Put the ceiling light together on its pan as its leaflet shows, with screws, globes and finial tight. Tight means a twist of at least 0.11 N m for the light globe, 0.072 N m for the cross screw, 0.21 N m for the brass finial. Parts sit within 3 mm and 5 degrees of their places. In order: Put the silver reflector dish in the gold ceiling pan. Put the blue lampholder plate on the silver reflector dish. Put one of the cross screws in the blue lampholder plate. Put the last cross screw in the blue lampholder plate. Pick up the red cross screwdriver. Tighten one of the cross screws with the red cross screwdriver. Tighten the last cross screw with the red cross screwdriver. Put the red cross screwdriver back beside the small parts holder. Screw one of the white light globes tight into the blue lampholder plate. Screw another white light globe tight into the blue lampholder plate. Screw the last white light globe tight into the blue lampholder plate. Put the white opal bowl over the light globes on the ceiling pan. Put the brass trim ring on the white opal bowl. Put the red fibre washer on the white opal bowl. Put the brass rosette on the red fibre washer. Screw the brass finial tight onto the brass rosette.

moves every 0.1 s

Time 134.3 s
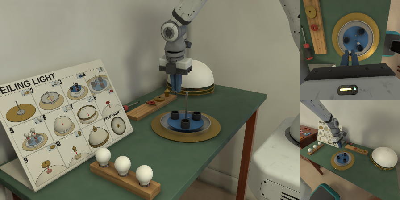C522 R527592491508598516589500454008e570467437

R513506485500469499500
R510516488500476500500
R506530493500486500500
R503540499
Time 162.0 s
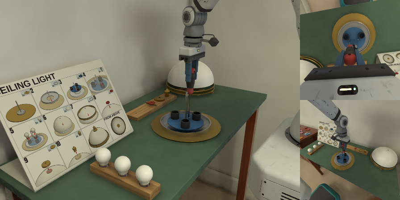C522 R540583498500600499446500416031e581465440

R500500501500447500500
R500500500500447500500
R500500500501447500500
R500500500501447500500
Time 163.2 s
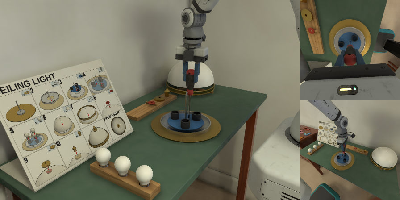C522 R539585498501600500589499454031e580465441

hold
hold
R500504500500522500500
R501504500500544500500
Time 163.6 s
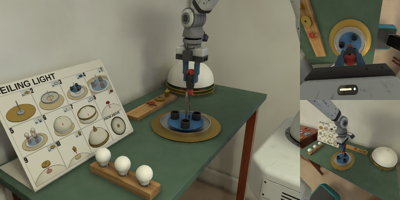C522 R539585498501600500577499436031e580465441

R501504500500553500500
R501504499500554500500
R501504499500554500500
R500504499500554500500
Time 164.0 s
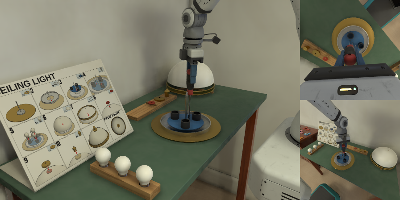C522 R540585498501600500509500400031e580465441

R500504500500554500500
R500504500499554500500
R500504499500554501500
R500504499500554501500
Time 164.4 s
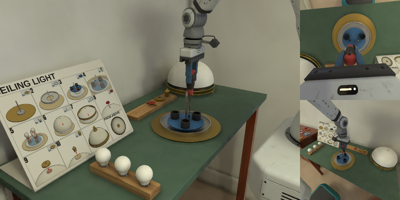C522 R540585497500600500436500423031e580465441

R500504499500554500500
R499504500499554500500
R499504500499554501500
R500504500500554501500
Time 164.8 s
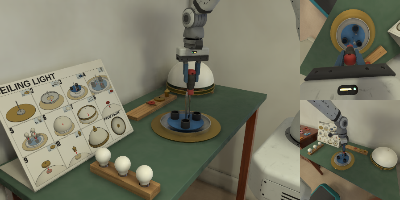C522 R540585497500600499402500482031e580465441

R499504499500554501500
R499504500500554500500
R499504500500554500500
R499504500500554501500
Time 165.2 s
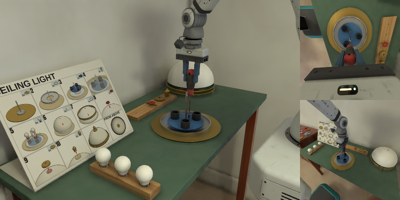C522 R539585497500600500424500565031e580465441

R500504500500554501500
R499504501500554501500
R499504501500554501500
R499504501500554501500
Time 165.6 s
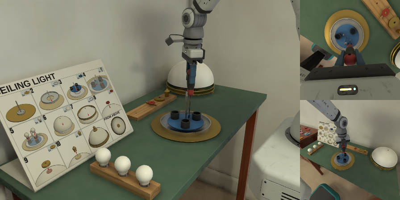C522 R539585497500600500483500599031e580465441

R500504501500554501500
R500503501500550500500
R500498500500532500500
R500494500501509500500
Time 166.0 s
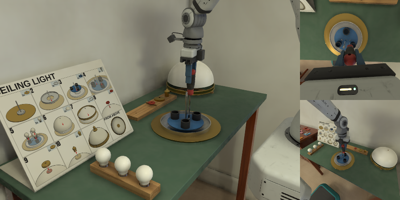C522 R539584498500600500548500588031e580465441

R500493500501481500500
R500496499500459500500
R500500499500449500500
R500500500500447500500
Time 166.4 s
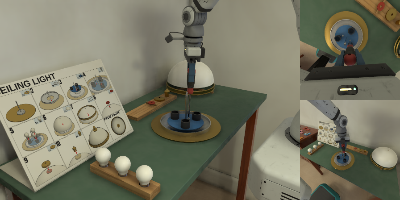C522 R539583497499600501490499599031e581464440

R501500500500447500500
R501500500500448500500
R501500499500448499500
R501500499500447499500
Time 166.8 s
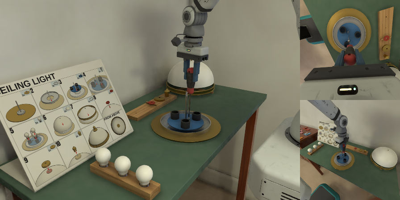C522 R539583497500600500423500563031e581464440

R500500500500447500500
R500500501500447500500
R501500500501447500500
R501500500501447500500
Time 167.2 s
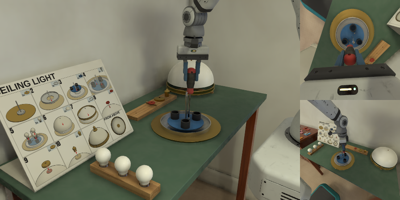C522 R539584497500600500400500499031e581464440

R501499500500447500500
R500500501500447499500
R500500501500447499500
R500500500500447500500
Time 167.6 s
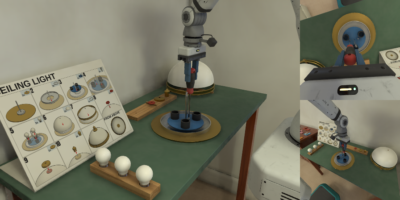C522 R539584498501600499438500422031e581465441

R501500500500447500500
R501500500501447500500
R500500500501447500500
R499500501500447500500
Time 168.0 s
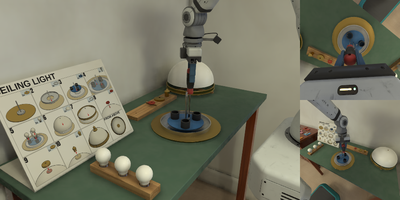C522 R540584498501600500502500400031e581465440

R499500501500447500500
R500500501500447500500
R500499500501447500500
R500500500501451500500
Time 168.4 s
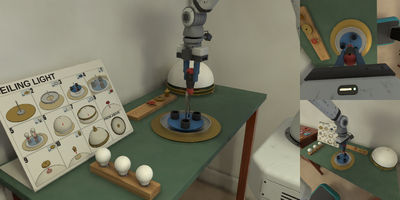C522 R539584498500600500573500431031e580465441

R500502499500469500500
R500504500
R500505500500498500500
R500504500
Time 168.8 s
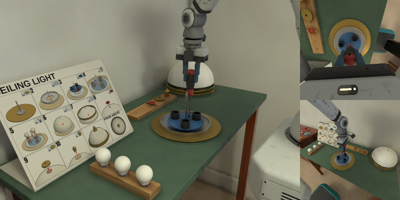C522 R539585498500600500589500454031e580465441

hold
hold
R500504500500522500500
R501504500500544500500
R501504500500553500500
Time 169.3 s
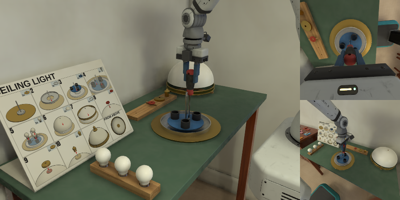C522 R539585498501600500571500429031e580465441

R501504500500554500500
R500504499500554500500
R500504499500554500500
R500504499500554500500
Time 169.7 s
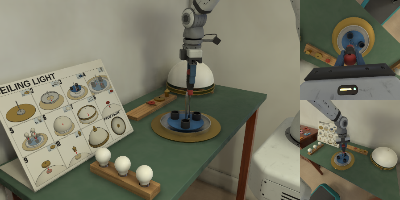C522 R540585498501600500500500400031e580465441

R500504500499554501500
R500504500499554501500
R500504499500554501500
R499504499500554500500
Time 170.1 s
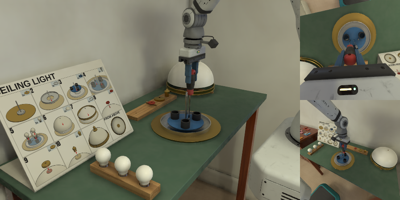C522 R540585498500600500429500430031e580465441

R499504499500554500500
R499504500499554501500
R500504500500554501500
R499504500500554501500
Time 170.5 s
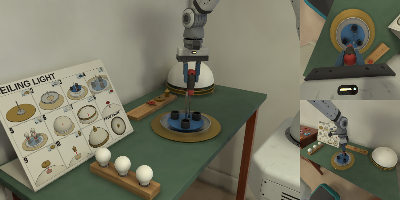C522 R540585497500600500400500502031e580465441

R499504500500554501500
R499504500500554501500
R499504500500554501500
R499504500500554501500
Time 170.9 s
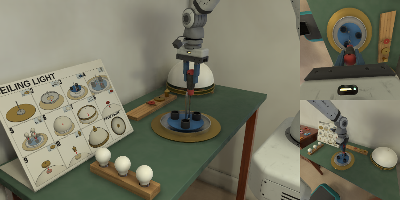C522 R539585497500600500431500572031e580465441

R499504501500554501500
R499504501500554501500
R499504501500554501500
R500504501500554500500
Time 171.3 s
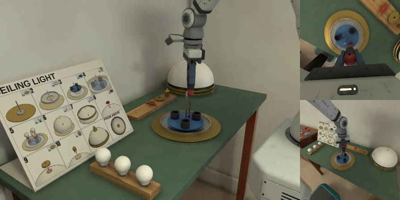C522 R539585497500600500493500600031e580465441

R500503501500551500500
R500498500501532500500
R500494500501509500500
R500493500501481500500
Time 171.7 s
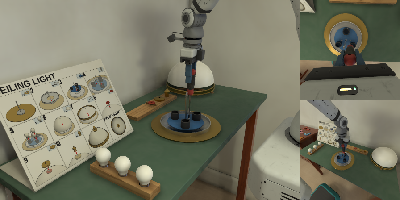C522 R539585498500600501548499588031e580465440

R500497500500459500500
R500500499500449500500
R500500499500447500500
R501499499500447500500
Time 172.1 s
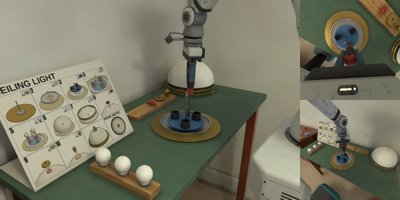C522 R539584497499600501490499600031e581464440

R501499500500447500500
R501500500500447500500
R501500500500447499500
R501500500500447499500
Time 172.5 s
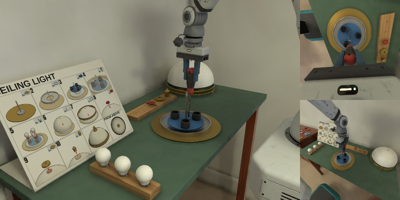C522 R539583497499600500416500555031e581464440

R500500500500447500500
R501500500500447500500
R501500500501447500500
R500500500501447500500
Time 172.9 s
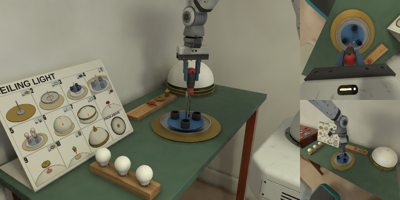C522 R540584497500600499402500479031e581464440

R500500500500447500500
R501500501500447500500
R501500501500447500500
R500500500501447499500
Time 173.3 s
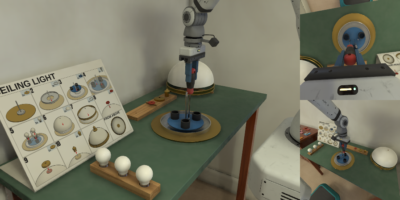C522 R540584498500600499446499416031e581465441

R500500500501447499500
R500500501500448500500
R500500501500448500500
R499500500500447500500
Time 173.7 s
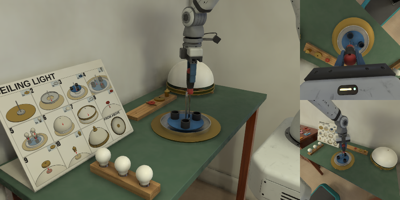C522 R540584498501600500512499401031e580465441

R499500500500447500500
R500500500501447500500
R500500500501451500500
R500501500500469500500
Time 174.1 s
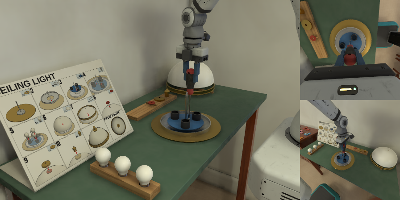C522 R539584498501600501579500438031e580465441

R500504500500488500500
R500505500
R500504500
hold
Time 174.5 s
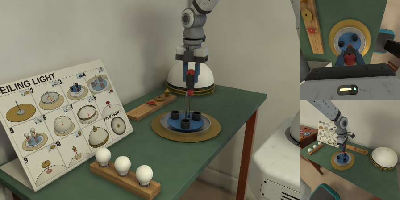C522 R539585498501600501589500454031e580465441

hold
R500504500500522500500
R501504500500544500500
R501504500500553500500
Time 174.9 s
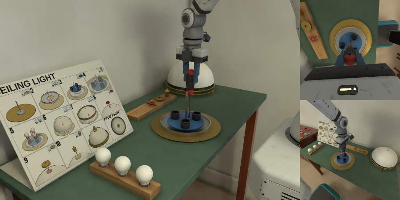C522 R539585498501600500577500436031e580465441

R501504500500554500500
R501504499500554500500
R500504499500554500500
R500504499500554501500
